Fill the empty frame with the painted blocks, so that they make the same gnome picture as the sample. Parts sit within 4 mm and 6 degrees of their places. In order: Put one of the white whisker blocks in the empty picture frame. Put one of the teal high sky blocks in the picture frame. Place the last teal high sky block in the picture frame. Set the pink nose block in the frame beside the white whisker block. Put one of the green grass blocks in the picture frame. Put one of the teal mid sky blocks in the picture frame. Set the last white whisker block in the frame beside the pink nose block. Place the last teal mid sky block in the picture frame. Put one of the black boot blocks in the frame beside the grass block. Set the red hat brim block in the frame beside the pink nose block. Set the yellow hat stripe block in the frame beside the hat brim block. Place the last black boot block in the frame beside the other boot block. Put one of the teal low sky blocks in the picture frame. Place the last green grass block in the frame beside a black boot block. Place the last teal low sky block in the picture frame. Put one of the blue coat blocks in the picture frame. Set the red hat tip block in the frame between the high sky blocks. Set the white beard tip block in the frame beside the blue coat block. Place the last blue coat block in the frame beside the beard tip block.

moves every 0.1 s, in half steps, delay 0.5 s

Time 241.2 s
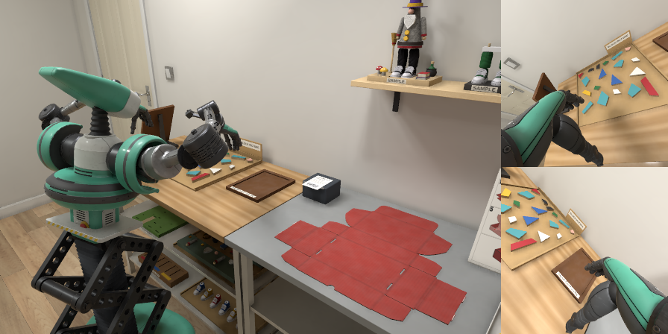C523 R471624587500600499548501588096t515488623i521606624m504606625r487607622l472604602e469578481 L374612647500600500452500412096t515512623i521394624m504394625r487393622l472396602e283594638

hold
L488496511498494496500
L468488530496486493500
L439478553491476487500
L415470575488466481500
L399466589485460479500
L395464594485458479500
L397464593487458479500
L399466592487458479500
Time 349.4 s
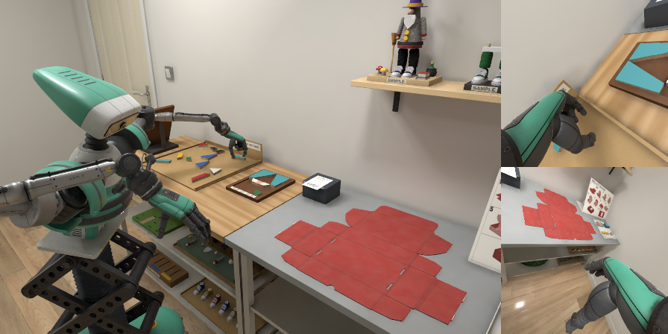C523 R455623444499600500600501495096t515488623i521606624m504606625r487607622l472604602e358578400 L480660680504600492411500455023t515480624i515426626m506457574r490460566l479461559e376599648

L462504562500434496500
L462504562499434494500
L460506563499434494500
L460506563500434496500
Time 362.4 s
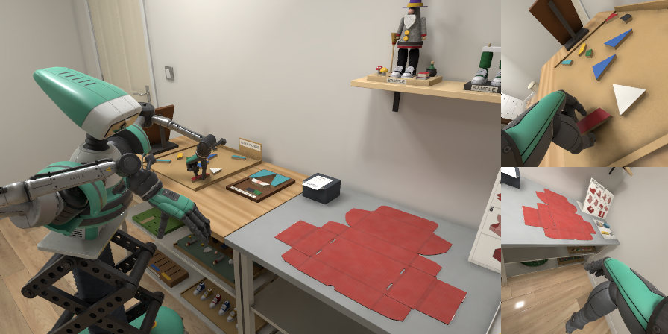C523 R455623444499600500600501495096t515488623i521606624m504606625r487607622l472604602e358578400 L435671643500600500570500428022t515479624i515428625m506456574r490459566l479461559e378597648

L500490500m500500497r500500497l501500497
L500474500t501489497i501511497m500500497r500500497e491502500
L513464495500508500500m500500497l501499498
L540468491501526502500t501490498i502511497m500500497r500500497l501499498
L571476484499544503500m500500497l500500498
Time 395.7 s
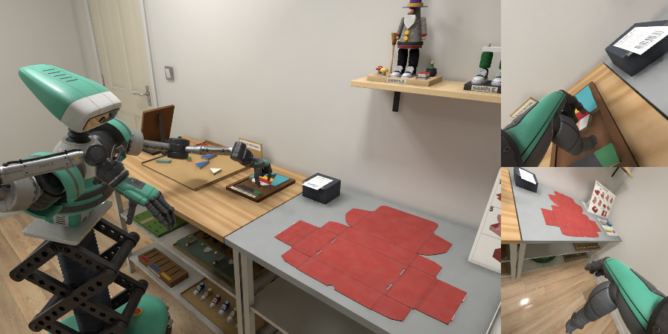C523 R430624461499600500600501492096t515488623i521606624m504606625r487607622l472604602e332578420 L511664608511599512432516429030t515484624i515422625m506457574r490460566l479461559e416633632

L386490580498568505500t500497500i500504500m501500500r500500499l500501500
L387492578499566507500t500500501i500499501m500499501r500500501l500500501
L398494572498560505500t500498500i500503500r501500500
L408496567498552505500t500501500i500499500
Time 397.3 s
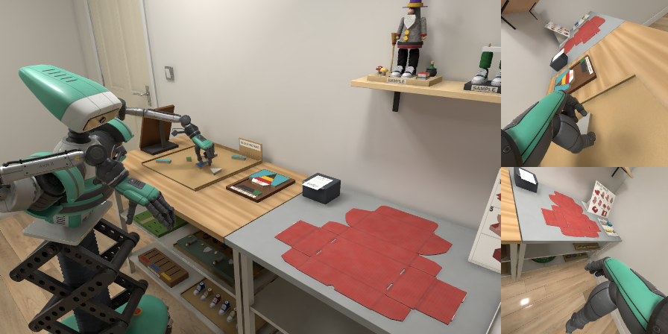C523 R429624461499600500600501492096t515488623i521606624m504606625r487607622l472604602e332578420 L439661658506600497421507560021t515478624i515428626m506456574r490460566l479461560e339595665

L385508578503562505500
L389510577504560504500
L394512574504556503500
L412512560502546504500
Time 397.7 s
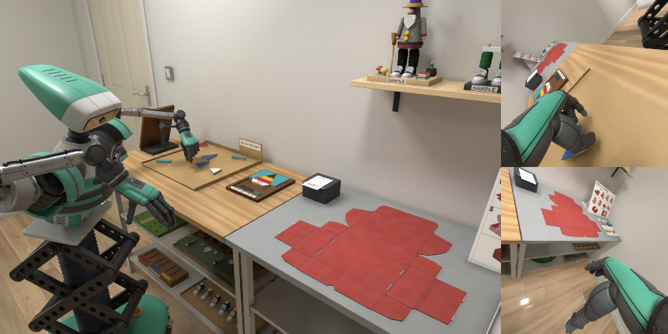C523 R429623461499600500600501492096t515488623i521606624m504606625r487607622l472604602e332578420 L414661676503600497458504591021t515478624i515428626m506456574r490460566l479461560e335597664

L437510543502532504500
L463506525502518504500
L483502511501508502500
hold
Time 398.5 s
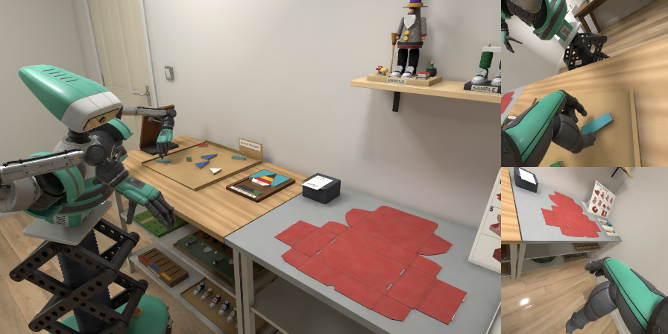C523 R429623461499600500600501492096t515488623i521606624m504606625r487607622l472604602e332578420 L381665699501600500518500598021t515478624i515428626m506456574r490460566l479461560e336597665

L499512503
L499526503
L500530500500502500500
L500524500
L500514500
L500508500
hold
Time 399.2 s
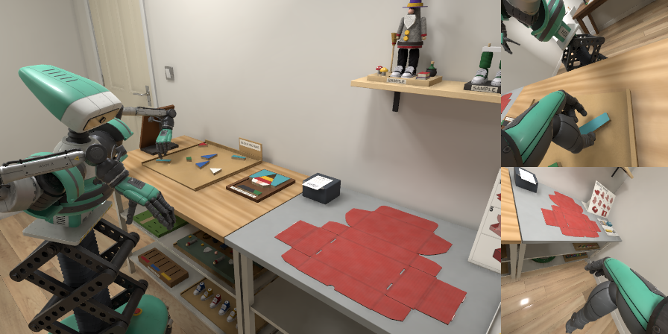C523 R429623461499600500600501492096t515488623i521606624m504606625r487607622l472604602e332578420 L380667700500600500519500598021t515478624i515428626m506456574r490460566l479461560e337598665

hold
hold
Lt500495500i500506500
Lt500489500i500511500
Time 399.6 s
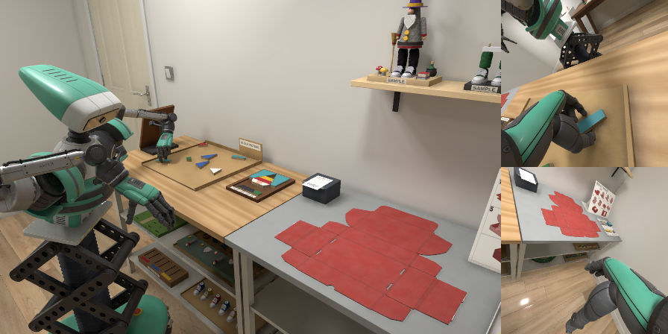C523 R429623461499600500600501492096t515488623i521606624m504606625r487607622l472604602e332578420 L380671700500600500519500598021t515478624i515428626m506456574r490460566l479461560e338598665

Lt500489500i500512500
Lt500494500i500506500
Lt500500499i500503499
Lt500495498i501507497m500500499r500500499l500500499
Lt501491497i502511496m500500497r500500497l501500497
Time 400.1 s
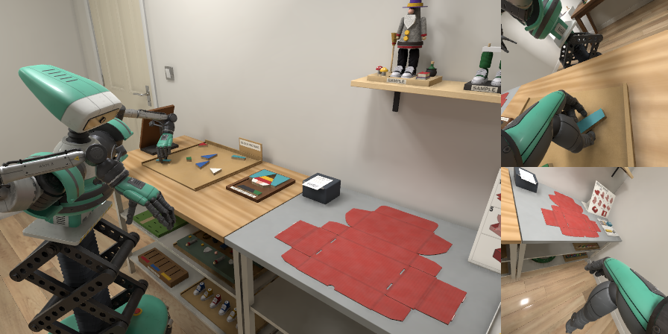C523 R429623461499600500600501492096t515488623i521606624m504606625r487607622l472604602e332578420 L380672700500600500519500598017t515476624i516431626m506456574r490460566l479461560e338598665

Lt501488497i502511497
L500490500m500500497r500500497
L500472500i501510497m500500497r500500497l501500498
L516466487500496500500m500500497l501500498
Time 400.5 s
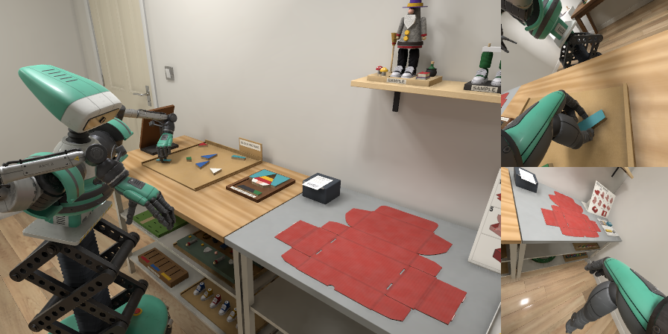C523 R429623461499600500600501492096t515488623i521606624m504606625r487607622l472604602e332578420 L380672700500600500519500598010t515472624i515437626m506456574r490460566l479461560e338598665

L545472468500488500500m500500497r500500497l500500498
L576482446500482500500m500500497r500499497l500500498
L598486432500476500500
L610488424500474500500m500500497r500499497l500499498
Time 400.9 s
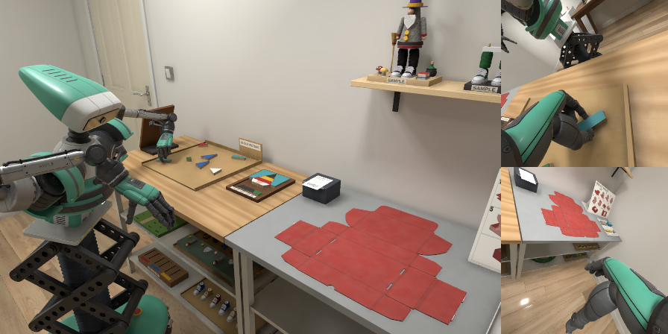C523 R429623461499600500600501492096t515488623i521606624m504606625r487607622l472604602e332578420 L380669700500600500520500598009t515471624i516438625m506456570r490460562l479461557e337598665

L613488422500474500500
L614490420499474498500m500500497r500499498l500499498
L614494420499474498500
L614496420501474497500
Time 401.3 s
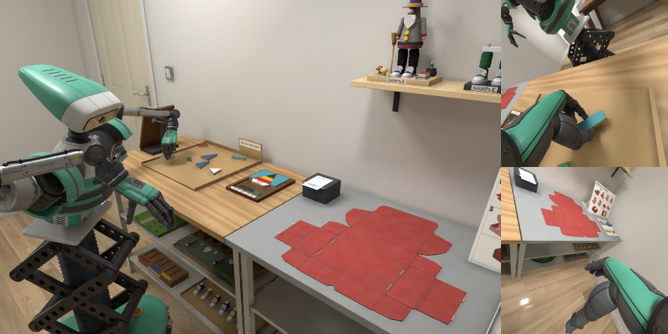C523 R429623461499600500600501492096t515488623i521606624m504606625r487607622l472604602e332578420 L393665690500600500509500600009t515471624i516438625m506456567r490460559l479460554e338597665

L614496420501474497500m500499499r500498499l500499499
L614496420501474497500
L614496420499474498500
L614498420499474498500
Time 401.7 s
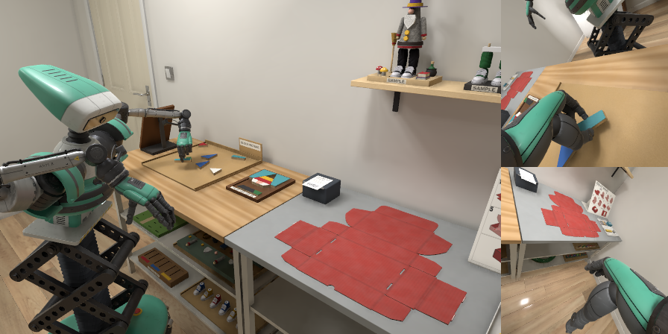C523 R429623461499600500600501492096t515488623i521606624m504606625r487607622l472604602e332578420 L413663677499600500493500600009t515471624i516438625m506456564r490459557l478459552e342599666

L615500422501474497500
L615500422501474497500
L614500420501474497500
L614502420501474497500
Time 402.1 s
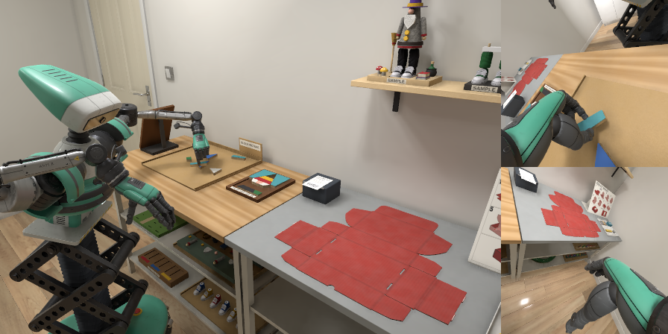C523 R429623461499600500600501492096t515488623i521606624m504606625r487607622l472604602e332578420 L435662661499600501475499597009t515471624i516438625m506455563r490457556l478458551e352602668

L614504420501474497500
L614504420501476497500e595522465
L614504420501476497500
L615504422501476497500
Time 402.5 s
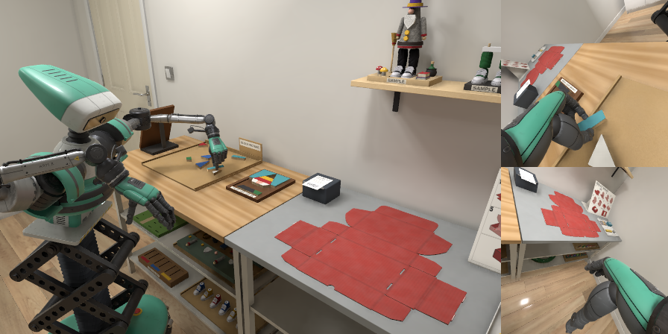C523 R429623461499600500600501492096t515488623i521606624m504606625r487607622l472604602e332578420 L461661643499600500457500590010t515471624i516438625m506455563r490457556l478458551e371609667

L612510421502476499500
L609510422502476499500
L606512426501478497500
L588512440503482496500e571500428
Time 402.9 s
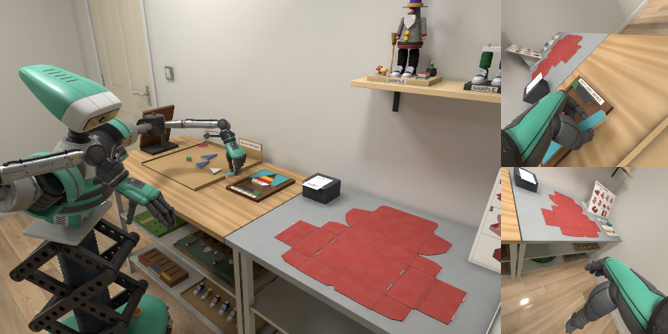C523 R429623461499600500600501492096t515488623i521606624m504606625r487607622l472604602e332578420 L480662629499600500444500583010t515471624i516438625m506455563r490457556l478458551e385613663

L561512458503486496500
L536506477
hold
L504500498
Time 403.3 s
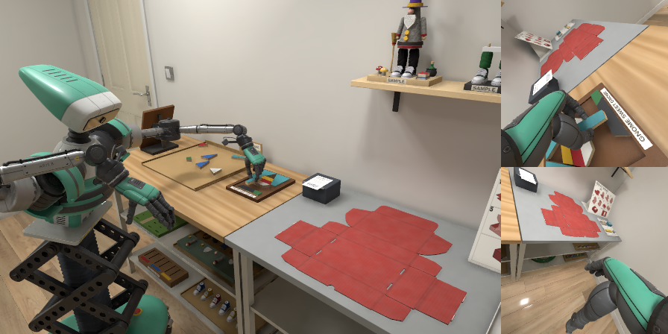C523 R430623461499600500600501492096t515488623i521606624m504606625r487607622l472604602e332578420 L505664611499600499430500571010t515471624i516438625m506455563r490457556l478458551e409617646

hold
hold
L501502502500498500500
L501506502500496500500
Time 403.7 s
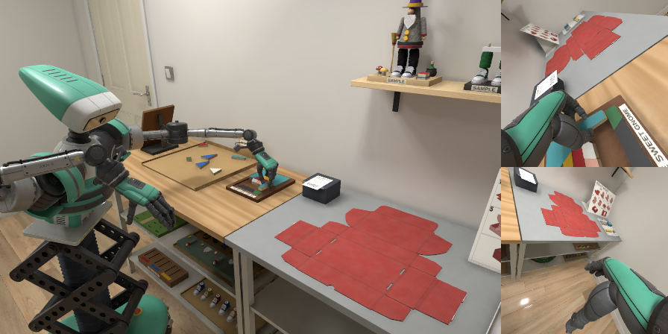C523 R430624461499600500600501492096t515488623i521606624m504606625r487607622l472604602e332578420 L514665605500600500426500567010t515471624i516438625m506455563r490457556l478458551e416617639

L503510501
L502510499500498500500
L500508500
L500508500
L500508500
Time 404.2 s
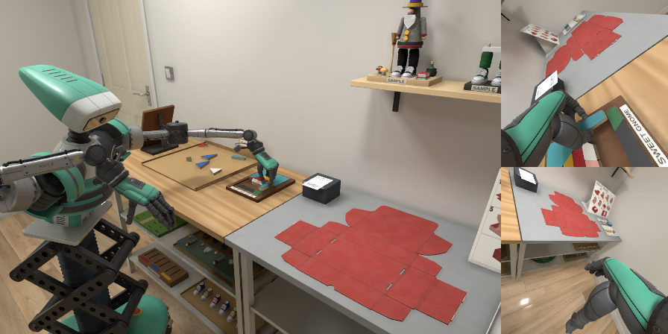C523 R429624461499600500600501492096t515488623i521606624m504606625r487607622l472604602e332578420 L514665605500600500425500567010t515471624i516438625m506455563r490457556l478458551e416617638

L500508500
L498508501
L499506498
hold
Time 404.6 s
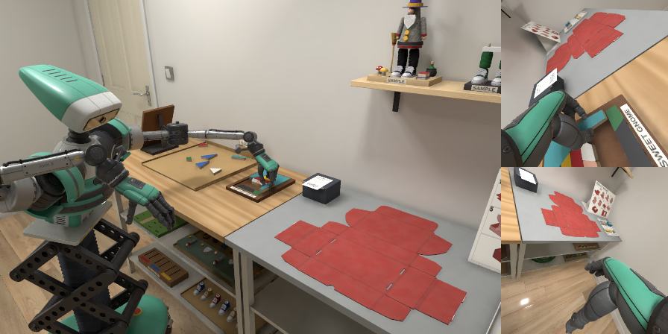C523 R430624461499600500600501492096t515488623i521606624m504606625r487607622l472604602e332578420 L514668605500600500424500565010t515471624i516438625m506455563r490457556l478458551e416618638

hold
hold
Lt501492498i501506498
Lt500498500i500501500
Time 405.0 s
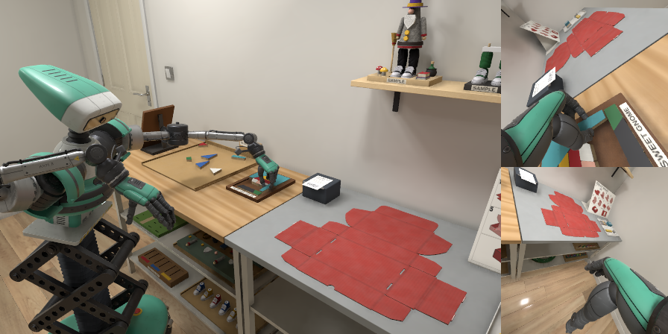C523 R430624461499600500600501492096t515488623i521606624m504606625r487607622l472604602e332578420 L514669605500600500424500565010t515471624i516438625m506455563r490457556l478458551e416619638

Lt500501500i500499500
Lt500502500i500499500
L500498500t500502500i500499500
Lt500503500i500498500
hold
Lt500501500i500497500m500500503r500501502l500501501
Lt500499500m500502507r500502506l501502505
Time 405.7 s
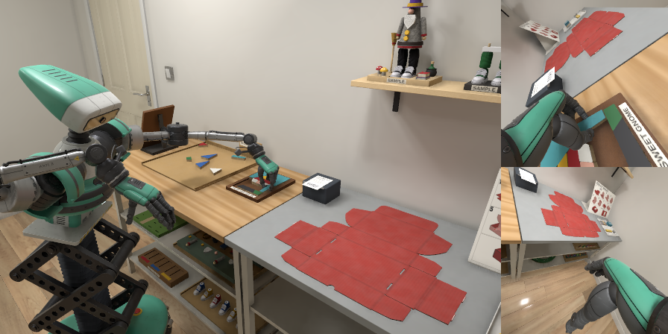C523 R429623461499600500600501492096t515488623i521606624m504606625r487607622l472604602e332578420 L514669605500600500424500565012t515472624i515437626m506455563r490457556l478458551e416619638

Lt500499500m500503506r500501505l500501504
Lm500501506r500501503l501502504
Lm500499504r500502504l501502503
Li499500500m500499504l501501503
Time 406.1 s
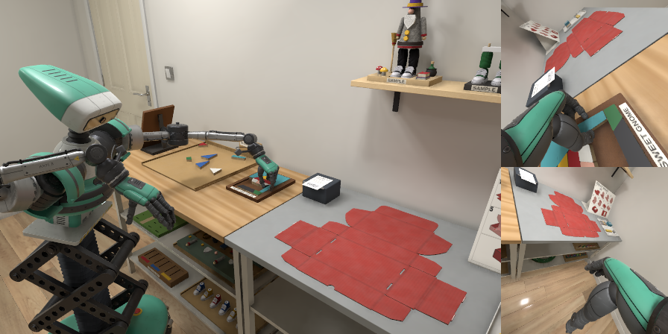C523 R429624461499600500600501492096t515488623i521606624m504606625r487607622l472604602e332578420 L515669605500600500424500565015t515475624i515435626m506455563r490457556l478458551e416619638

hold
Lm500500502r500500502
L498498501t500501500i500499500l500500501
L498484501t500506500i500494500l500500501
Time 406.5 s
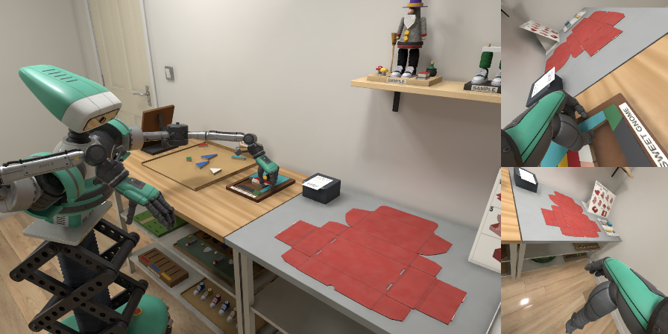C523 R429624461499600500600501492096t515488623i521606624m504606625r487607622l472604602e332578420 L515669605500600500424500565014t515474624i516433626m506457570r490459561l478461556e416619638

L498464501r500499501
L487458513500496500500
L468470534500490500500
L438480563500482500500
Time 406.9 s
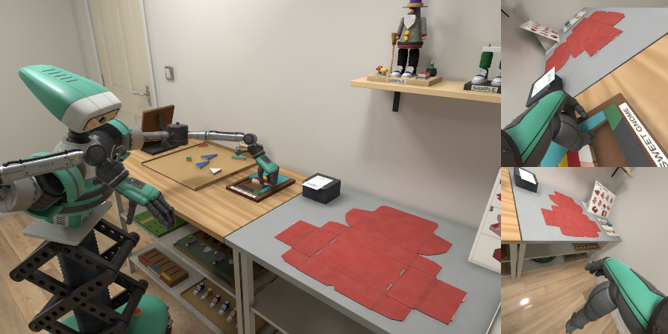C523 R429624461499600500600501492096t515488623i521606624m504606625r487607622l472604602e332578420 L514669605500600500424500565015t515474624i515432626m506456574r491461565l479461558e416619638

L414484586498476501500
L400486600498472501500e387478591
L395490603500472500500e381474578
L395492603500472500500
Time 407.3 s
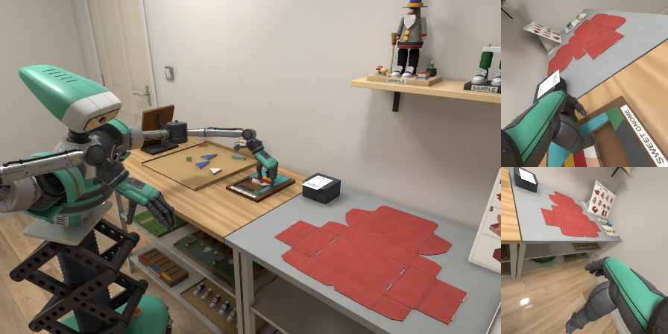C523 R430624461499600500600501492096t515488623i521606624m504606625r487607622l472604602e332578420 L513663606500600500423500564023t515480624i515427626m506456574r491460566l479461559e415617639

L395496603500472500500
L393498603499472503500
L393498603499472503500
L395500603499472503500
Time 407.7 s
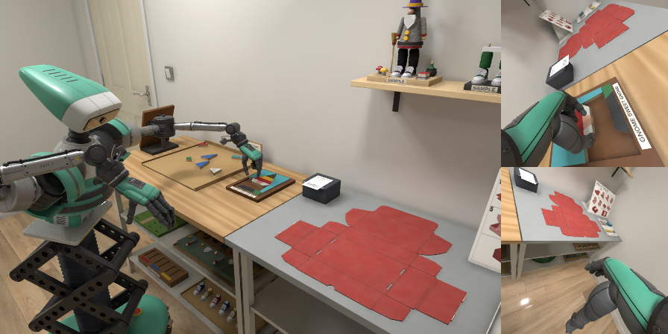C523 R429623461499600500600501492096t515488623i521606624m504606625r487607622l472604602e332578420 L493661626500600500412501548024t515480624i515426626m506456574r491460566l479461559e392613660

L395502603501472502500
L395504603501472502500
L395504603500474500500e399478486
L395504603500474500500e405486481
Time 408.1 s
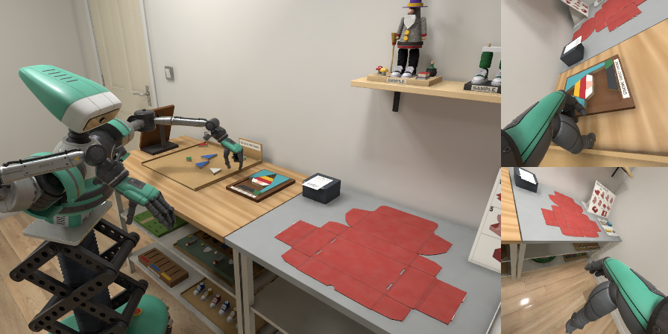C523 R429624461499600500600501492096t515488623i521606624m504606625r487607622l472604602e332578420 L475660644501600500405501532024t515480624i515426626m506456574r491460566l479461559e373609667

L395506603500474500500e414490476
L395508603499474503500e424490474
L394510601501474502500e432494472
L399510596501474502500e442498473
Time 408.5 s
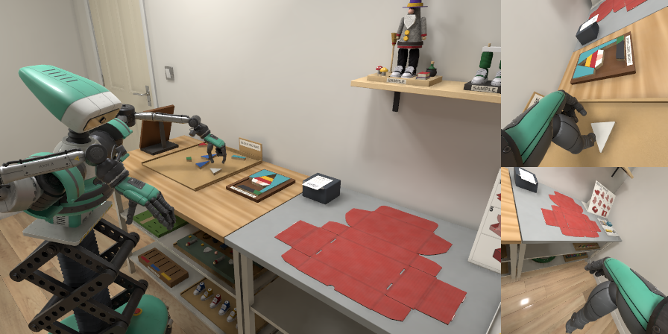C523 R429623461499600500600501492096t515488623i521606624m504606625r487607622l472604602e332578420 L451661667500600500401500511024t515480624i515426626m506456574r491460566l479461559e344602667

L404514594501476502500e452504477
L425512574501482502500
L449510550501488502500
L474506524500494500500
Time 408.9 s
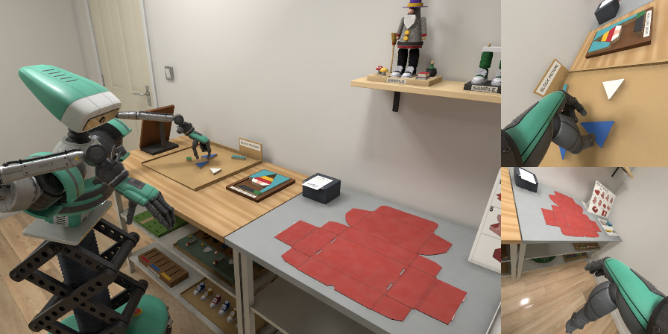C523 R429624461499600500600501492096t515488623i521606624m504606625r487607622l472604602e332578420 L433662685500600499400500495024t515480624i515426626m506456574r491460566l479461559e331600663

L489502510
L498500501
hold
hold
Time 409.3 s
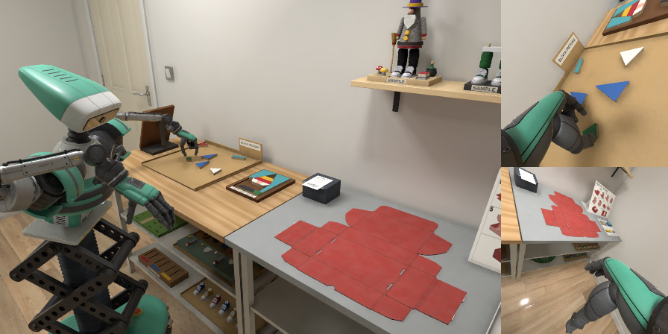C523 R429623461499600500600501492096t515488623i521606624m504606625r487607622l472604602e332578420 L415665702500600499402500479024t515480624i515426626m506456574r491460566l479461559e320601658

L501512497501500502500
L500522496
L498526496
L499522498
L500516500
L500508500
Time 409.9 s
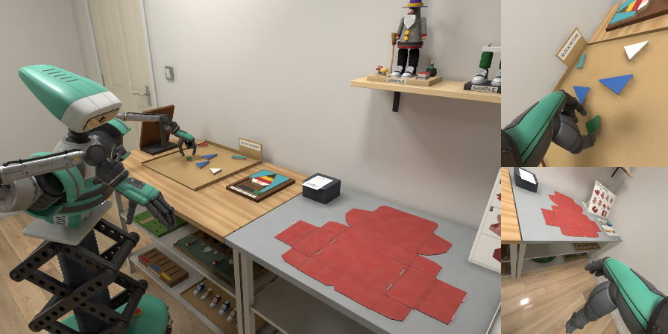C523 R429623461499600500600501492096t515488623i521606624m504606625r487607622l472604602e332578420 L413666704500600499402500478024t515480624i515426626m506456574r491460566l479461559e320601658

hold
hold
L500500500
hold
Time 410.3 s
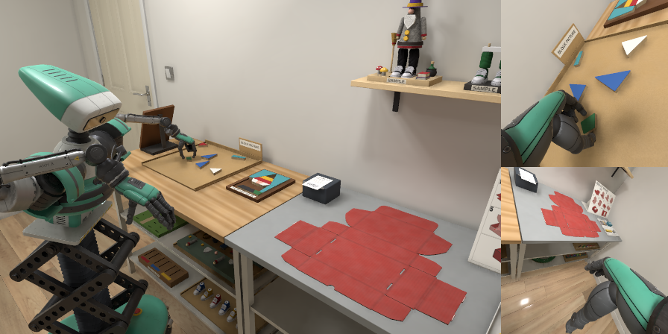C523 R429623461499600500600501492096t515488623i521606624m504606625r487607622l472604602e332578420 L413670703499600500402499478024t515480624i515426626m506456574r491460566l479461559e320601658

hold
Lt500494500i500507500
Lt500489500i500513500
Lt500491500i500509500
Lt501495499i501506498r499500499
Lt501492498i502508497m500500497r499500497l500499498
Lt501489497i502511496l501500497
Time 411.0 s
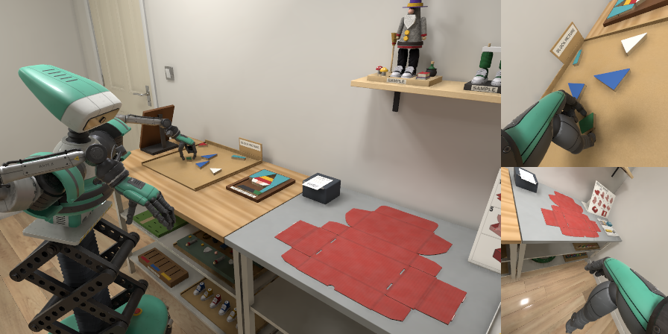C523 R429623461499600500600501492096t515488623i521606624m504606625r487607622l472604602e332578420 L413671703500600500402499478024t515480624i515426626m506456574r491460566l479461559e320602658

L500490500i501510497m500500497r500500497l501499497
L500474500i501510497m500500497r500500497l501499498
L512464485502496499500m500500497l501500498
L535468458502490499500m500500497r500500497l500500498
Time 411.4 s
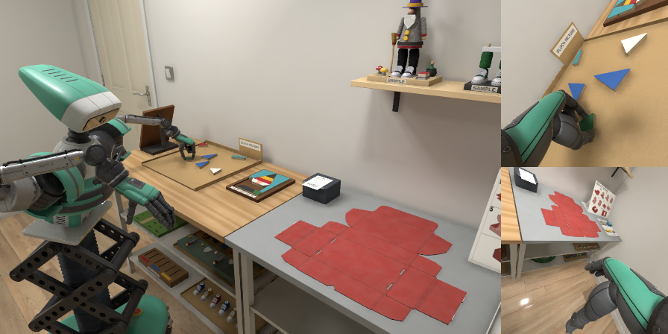C523 R429623461499600500600501492096t515488623i521606624m504606625r487607622l472604602e332578420 L413671703500600500402500478012t515473624i515435625m506456574r490460566l479461559e320602658

L560476427500486500500
L575480406500482500500t501489497m500500497r500499497l500500498e532460511
L583484395500480500500e544470516
L587488393499478498500m500500497r500499498l500499498e554488522
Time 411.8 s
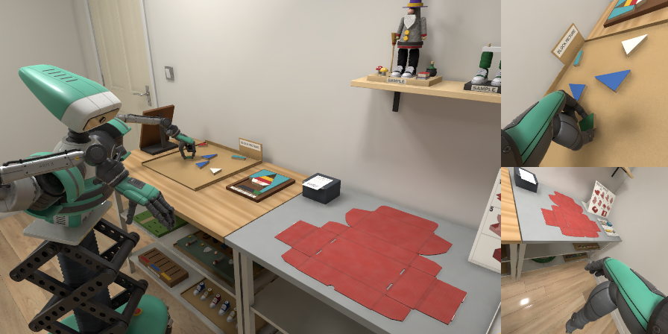C523 R429623461499600500600501492096t515488623i521606624m504606625r487607622l472604602e332578420 L413668703500600500402500478011t515472624i515436625m506456570r490460562l479460556e320600658

L588492390499478498500e566506529
L589492392499478498500m500499498r500499498e579522532
L587494393502478499500e593534533
L587498393500478500500m500499499r500499499l500499499
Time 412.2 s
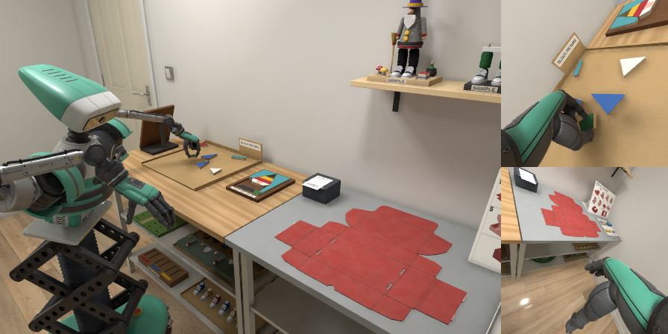C523 R429623461499600500600501492096t515488623i521606624m504606625r487607622l472604602e332578420 L425663688499600501405499468011t515472624i515436625m507456566r490459559l479460553e325592660

L588498390499478498500
L586504391500478500500
L586504391500478500500
L586506391500480500500
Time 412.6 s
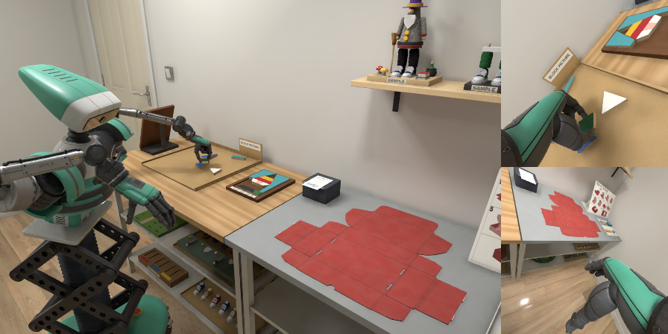C523 R429624461499600500600501492096t515488623i521606624m504606625r487607622l472604602e332578420 L442662666499600500411499454012t515472624i515435625m507455564r490458557l478459552e341596666

L583510393502480499500
L578514398502482499500
L566514413500486500500
L545512439500490500500
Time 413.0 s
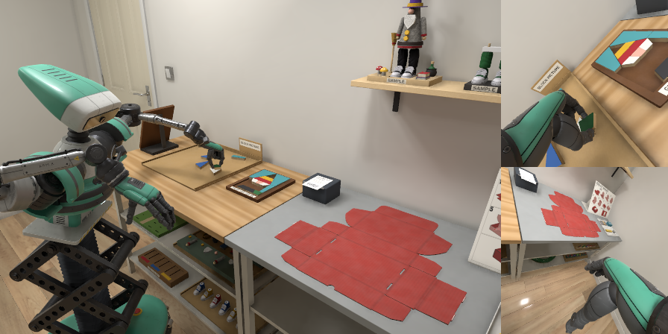C523 R429624461499600500600501492096t515488623i521606624m504606625r487607622l472604602e332578420 L457662647499600500418499443012t515472624i515435625m507455563r490458556l478458551e360604668

L524508468
L509504487
hold
hold
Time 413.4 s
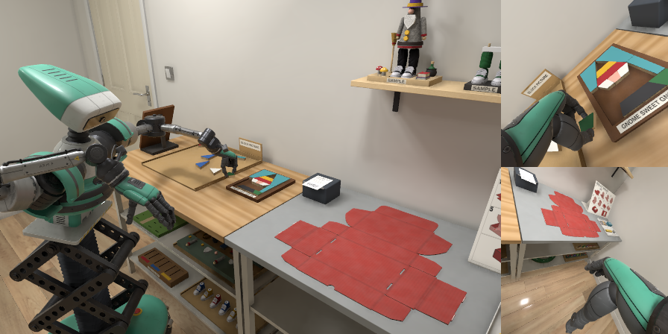C523 R430624461499600500600501492096t515488623i521606624m504606625r487607622l472604602e332578420 L476664624499600501428499431012t515472624i515435625m507455563r490458556l478458551e393619658

hold
hold
L499502503496500497500
L500506504
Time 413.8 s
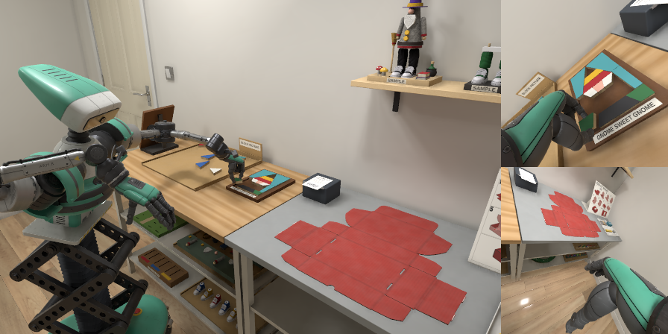C523 R429623461499600500600501492096t515488623i521606624m504606625r487607622l472604602e332578420 L481665618498600501430499429012t515472624i515435625m507455563r490458556l478458551e398621655

L500508504496500497500
L501508502
L500508500
L500508500
L500510500
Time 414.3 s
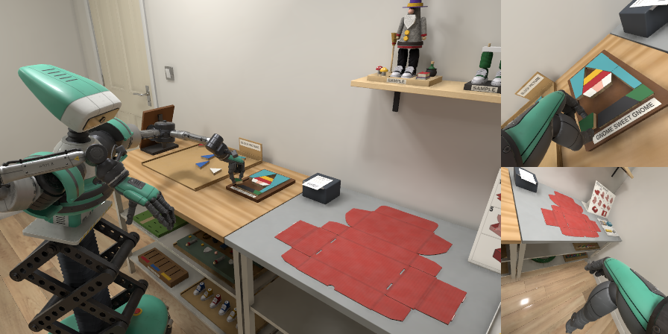C523 R430624461499600500600501492096t515488623i521606624m504606625r487607622l472604602e332578420 L481666618500600499430499429012t515472624i515435625m507455563r490458556l478458551e398621655

L500510500
L500510500
L500508500
L497504499
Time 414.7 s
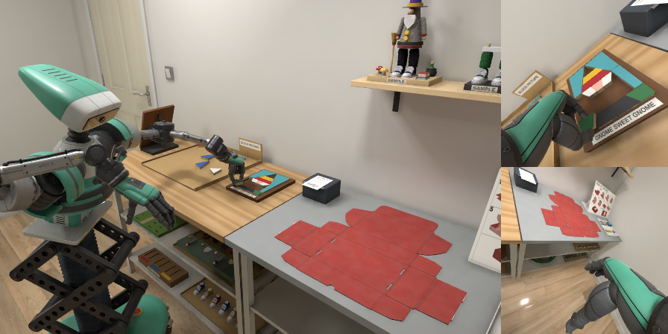C523 R429624461499600500600501492096t515488623i521606624m504606625r487607622l472604602e332578420 L481668618500600498430499429012t515472624i515435625m507455563r490458556l478458551e397621656

L496502497e501492502
hold
hold
hold
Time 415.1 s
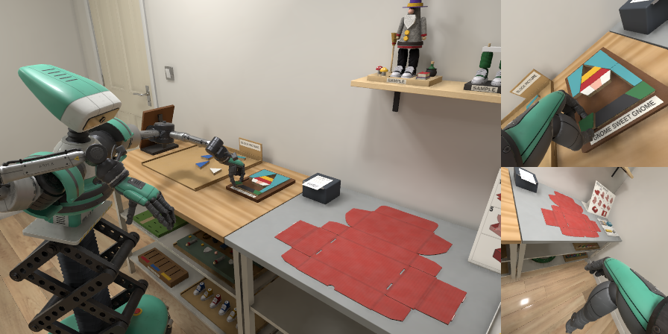C523 R429623461499600500600501492096t515488623i521606624m504606625r487607622l472604602e332578420 L481670618500600498430499429012t515472624i515435625m507455563r490458556l478458551e397622655

Lt500495499i501505499
Lt500501500i500501500
L500498500i500499500
Lt500502500i500499500
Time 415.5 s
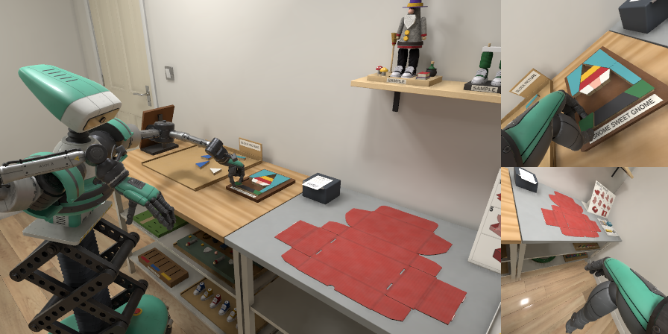C523 R429624461499600500600501492096t515488623i521606624m504606625r487607622l472604602e332578420 L481670618500600498430499429012t515472624i515435625m507455563r490458556l478458551e397621656

Li500498500
Lt500501500
hold
Lt500501500i500499500m500501504r500500503l500501503
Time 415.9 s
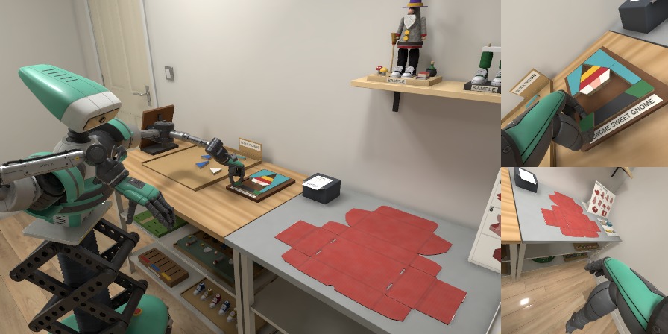C523 R429623461499600500600501492096t515488623i521606624m504606625r487607622l472604602e332578420 L481670618500600498430499429014t515473624i515434625m507455563r490458556l478458551e397621656

Li500499500m500500506r500501504
Lt500501500i500499500m500500506r500503505l501502506
Li500499500m500499504r500501505l501501503
Lm500500502r500500504l500500503
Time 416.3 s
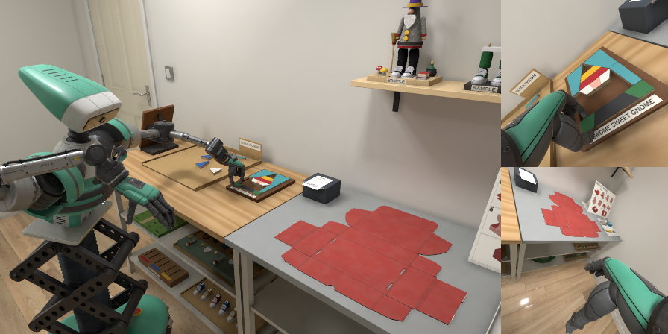C523 R429623461499600500600501492096t515488623i521606624m504606625r487607622l472604602e332578420 L481670618500600498430499429016t515474624i515432625m507455563r490458556l478458551e397621656

Lm499500502r500499503l500500502
L498496501t500503500i500498500r500500502
L498478501m500500502r500500502
L500460504l500500501
